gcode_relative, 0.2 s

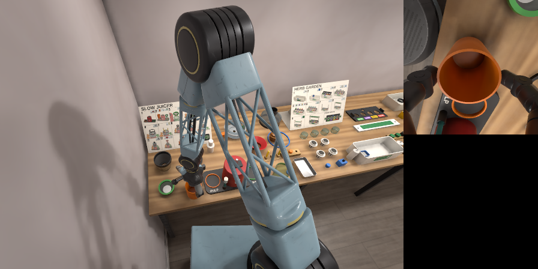R 435 243 97, 2 1 -100, 88 47 3, 79, tips 0 -54 176, 30 124 157, 0 48 178, -30 125 157. Base. Camera 18 203 985, 65 -1 -76, -1 -100 0

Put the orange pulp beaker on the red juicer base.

G91 G1 X0.1 Y0.3 Z1.6 A0.0 B0.0 C0.0 S61.3
M100 (thumb) 0.0 11.0 -1.0
M100 (index) 0.0 -5.0 4.0
M100 (middle) 0.0 -15.2 -3.0
M100 (ring) 0.0 -5.0 4.0
